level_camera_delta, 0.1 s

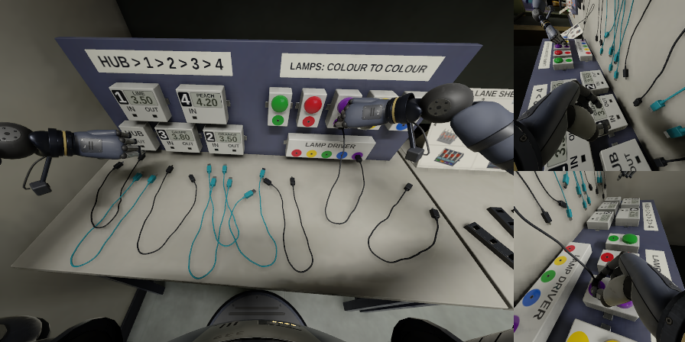R 271 303 464, 5 67 74, -100 -1 7, 4, tips 16 36 124, 15 64 125, 7 45 62, -10 43 56, -22 42 51. L -382 357 402, 5 67 74, -100 0 7, 17, tips 15 -24 124, 15 -70 125, 6 -43 74, -10 -40 66, -21 -40 59. Base. Head 0 48. Camera 1326, 0 74 67, 100 0 0

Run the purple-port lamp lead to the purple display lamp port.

R500500499500500500503t501497500i501503500r500500500l500499500 L500500500500500500499i501501500m500500500r500500500l499500500 B500500500
